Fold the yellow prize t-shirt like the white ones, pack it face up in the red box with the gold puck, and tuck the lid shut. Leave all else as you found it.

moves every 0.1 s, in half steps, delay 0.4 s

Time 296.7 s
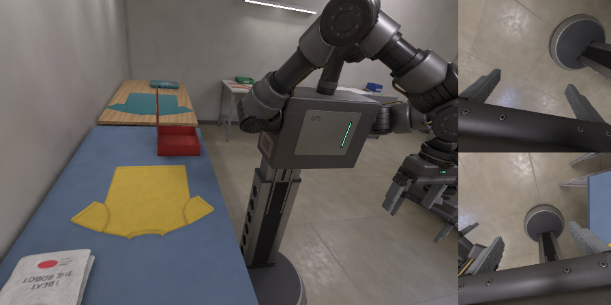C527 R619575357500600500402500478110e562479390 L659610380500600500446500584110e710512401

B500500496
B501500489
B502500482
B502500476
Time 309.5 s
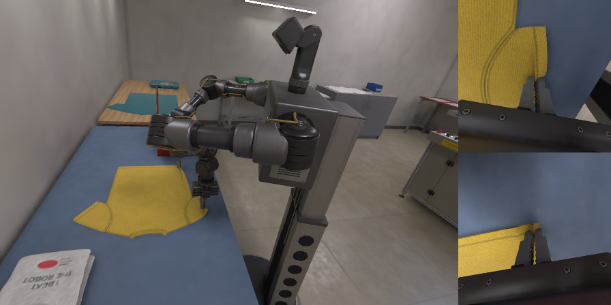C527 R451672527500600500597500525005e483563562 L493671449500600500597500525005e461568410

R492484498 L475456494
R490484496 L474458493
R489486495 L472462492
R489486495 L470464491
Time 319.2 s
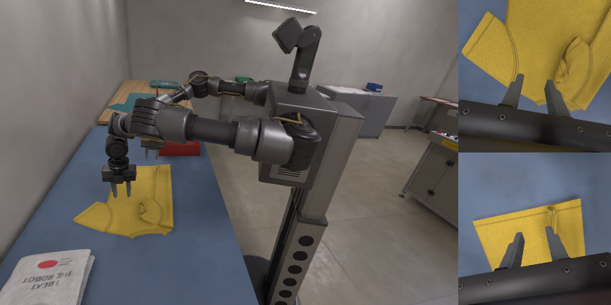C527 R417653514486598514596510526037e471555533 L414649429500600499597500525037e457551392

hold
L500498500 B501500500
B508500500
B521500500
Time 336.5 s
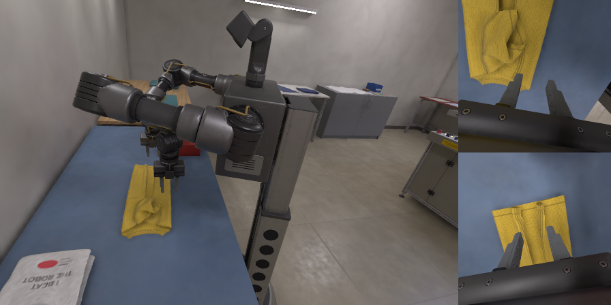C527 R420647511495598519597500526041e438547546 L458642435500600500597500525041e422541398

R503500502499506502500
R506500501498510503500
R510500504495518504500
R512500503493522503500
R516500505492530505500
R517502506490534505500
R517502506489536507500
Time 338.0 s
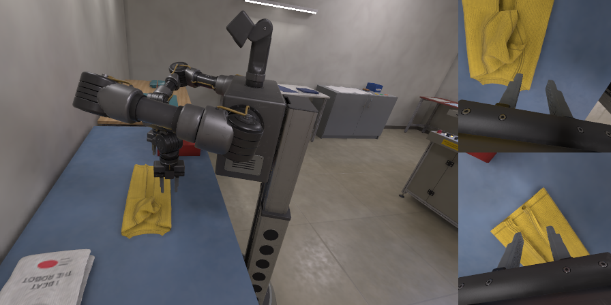C527 R427648513493599509597509478041e444551559 L458642435500600500597500525041e422541398

R510504506491538504500e512506522
R510504506491538504500e512500519
R510504506492538502500e512506519
R512506507493538500500e512512519
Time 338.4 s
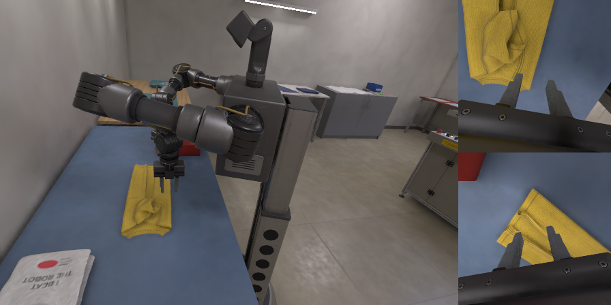C527 R429648514490599504588511454041e447553565 L458642435500600500597500525041e422541398

R509506508493538500500e512512519
R509506508492538502500e514510516
R507506507492538502500e513508517
R507506507492538502500
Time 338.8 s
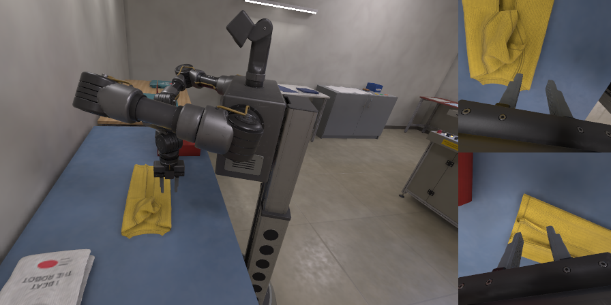C527 R431649516489599501573509432041e449554569 L458642435500600500597500525041e422541398

R506508509492536502500
R505508508494532501500
R503506507494528501500
R502504504497522501500
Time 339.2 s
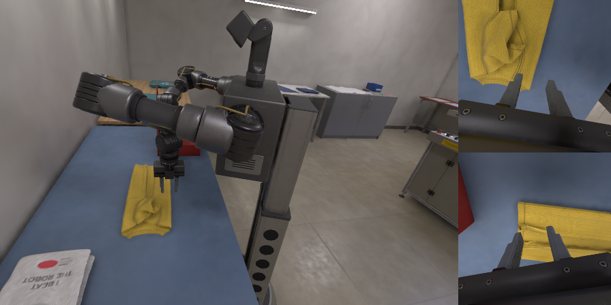C527 R433650517488599498553505415041e452556572 L458642435500600500597500525041e422541398

R502504504497514501500
R502502501498508499500
hold
R500500500500500500500
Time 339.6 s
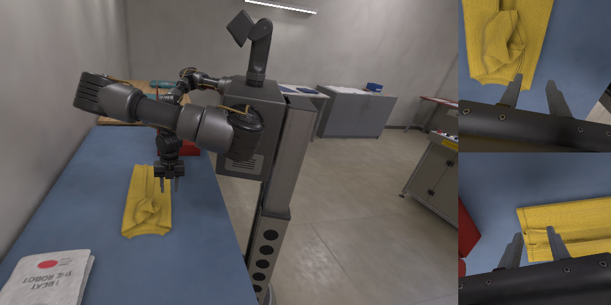C527 R434652519486599497532501405041e454558575 L458642435500600500597500525041e422541398

hold
hold
L498500499500498500500
L494502499500494500500
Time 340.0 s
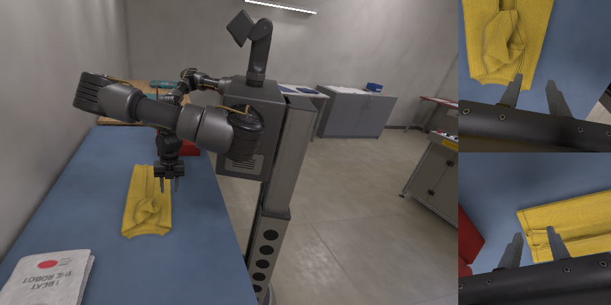C527 R434652519486599496525500403041e455559576 L458642435500600500597500525041e422541398

L489502498500490500500
L485502498500486500497
L482504496500482500500
L479504496500480500500
L477504495500478500500
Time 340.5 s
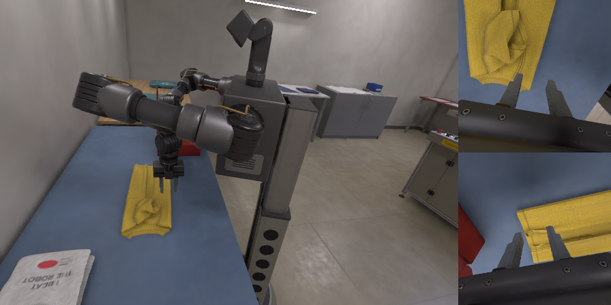C527 R434652519486599496525500403041e455559576 L458642435500600500596500528041e422541398

L477504495500478500500
L479506496500478500500
L479506496500478500500
L479506496500478500497
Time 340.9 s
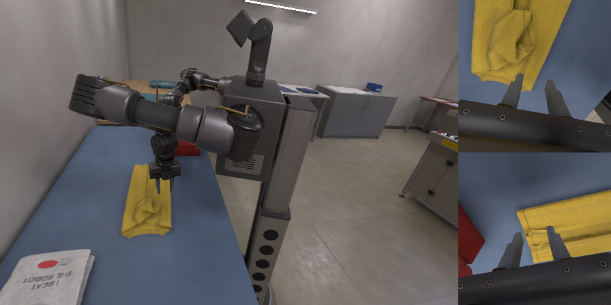C527 R434652519486599497525500403041e455559576 L454643435500600500592500539038e421542395

L479504496500478500500
L479504496499478502500
L479504496499478502500
L480506497500478500500
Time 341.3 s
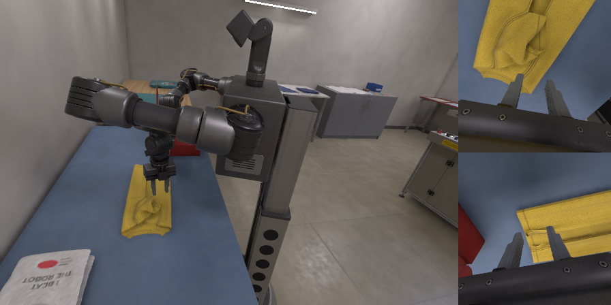C527 R434652519486599496525500403041e455559576 L449644434500600500585500553038e421543391

L480506497500478500500
L482506496500478500500
L482506496500478500497
L483506497502478501500
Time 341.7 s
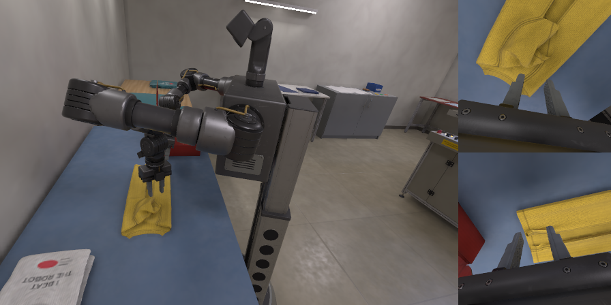C527 R434652519486599497525500403041e455559576 L446645433500600500577500564035e421543388

L483506497502478501500
L485506498500478500500e500500496
L485506498500478500500
L484506499500478500500
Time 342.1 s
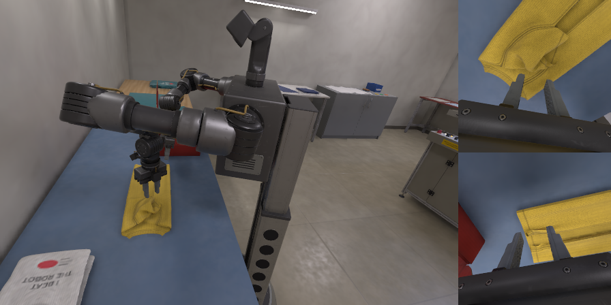C527 R434652519486599497525500403041e455559576 L441646432500600500565500576035e420545385

L485506498500478500497
L487506499500478500500
L488508497500478500500
L487508499500478500500
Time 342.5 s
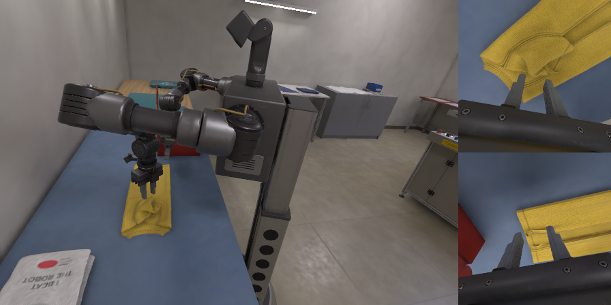C527 R434652519486599497525500403041e455559576 L439647432500600500555500584032e420545384

L487508499499478502500
L484510499499478502500
L481514500500478500500
L481518500500478500500
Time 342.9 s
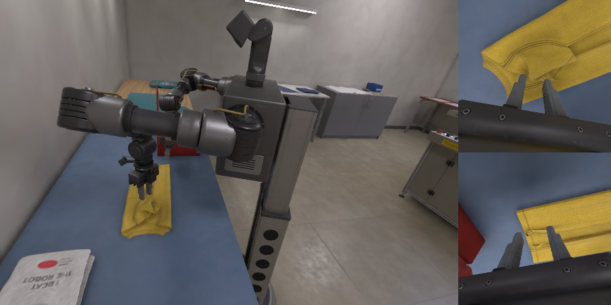C527 R434652519486599497525500403041e455559576 L436649432500600500541500591029e420547382

L479518499500478500500
L481518500500478500500
L481518500500478500497
L484518499500478500500
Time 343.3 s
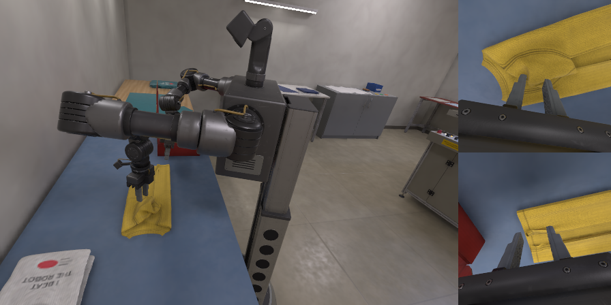C527 R434652519486599496525500403041e455559576 L433651432500600500527500596029e420549382

L484518499500478500500
L486518501500478500500
L490518501500478500500
L493516500502478501500
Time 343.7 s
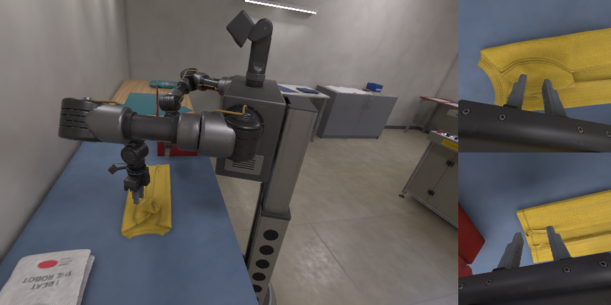C527 R434652519486599497525500403041e455559576 L429655432500600500512500599028e420552381

L494518501501478503500e500512500
L501526503499478502500e500520507
L509534505500480500500e501528510
L520536510500482500500e502532513
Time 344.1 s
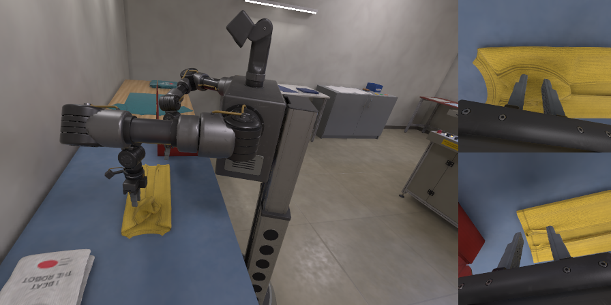C527 R434652519486599497525500403041e455559576 L426659432501600500495500600026e420556381

R501500498 L530530512500484500500
L543518515
L555510517
L561506519
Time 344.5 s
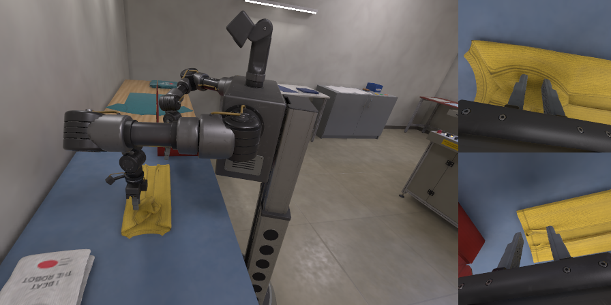C527 R434652519486599496525500403041e455559576 L426663432500600500482500598026e420560382

L561504519500500500500
L558502517
L551498517500500500503
L537482516
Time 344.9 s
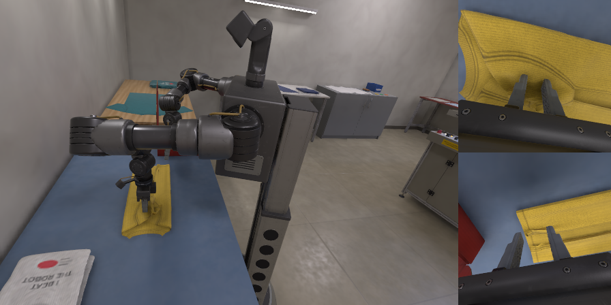C527 R434652519486599497525500403041e455559576 L435668435500600500475500597026e421565386

L521466515500500500505
L508452514e497458520
L498450515e496452514
L484452518
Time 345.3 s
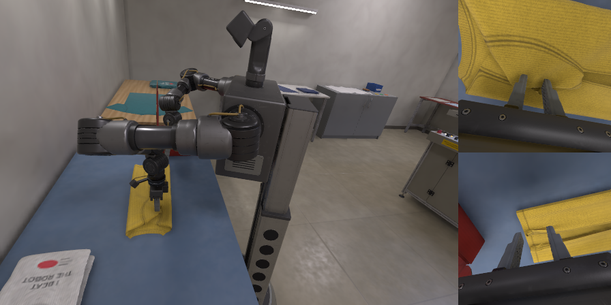C527 R434652519486599497525500403041e454559576 L445668438500600500475500597026e421568392

L472460518500500500504
L461464521
L453464523500500500503
L446466523
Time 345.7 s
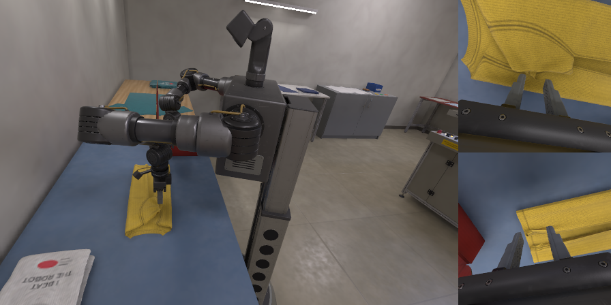C527 R434652519486599497525500403041e454559576 L447659442499600500475500597031e421561396

L442468525
L445476525
L449484522501500498500
L449492522500500496500
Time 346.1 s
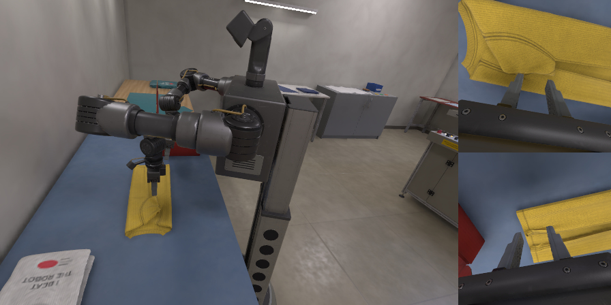C527 R434652519486599497525500403041e454559576 L439652446500600500475500597038e421555396

R500500500 L446496523501500494503
L446500523501500494500
L448500520503500495500
L455500517503500495500
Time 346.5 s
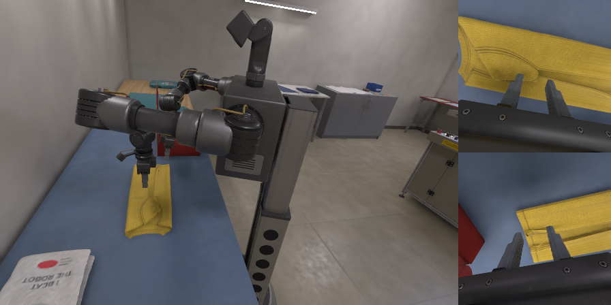C527 R434652519486599497525500403041e454559576 L428647451501600500475500597038e421550397

L464500513503500495500
L473500509
L480500506501500498500
hold
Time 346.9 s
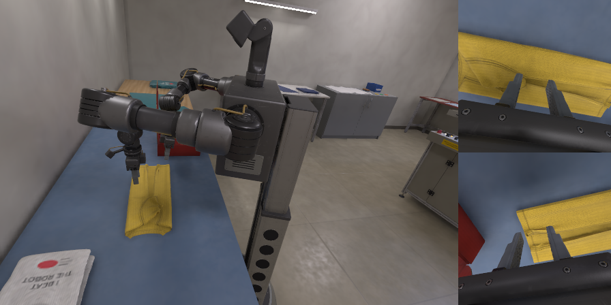C527 R434652519486599497525500403041e455559576 L418647455505600501475500597041e421551400

hold
hold
hold
R499500497 L499498497e500492500 B500500499
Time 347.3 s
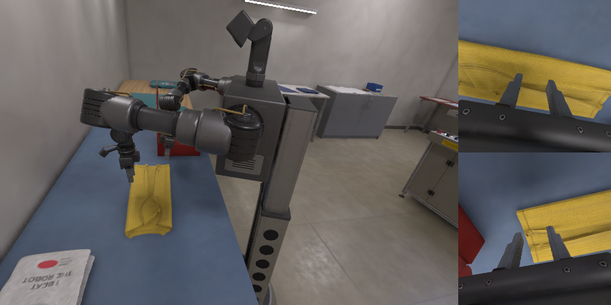C527 R434652519486599497525500403041e455559576 L413647457508600502475500597041e421551402

B500500498
R499500497 L500500496500498500500 B501500495
R499500497500498500500 L503502495 B501500493
R497498493 L501500494 B501500491
R496498491500498500500 L501498491500498500500 B501500490
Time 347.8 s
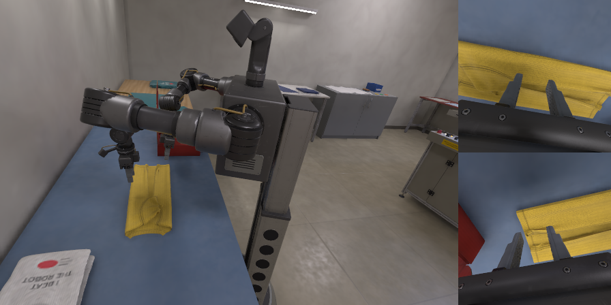C527 R434652519486599497525500403041e455559576 L413647457507600502475500597041e421551402

R496500488500498500500 L502498485500496500500 B501500489
R493500484500496500500 L503500480500496500500 B501500487
R493500481500494500500 L504500479500496500500 B501500485
R491500480500494500500 L502500478500494500500 B502500483
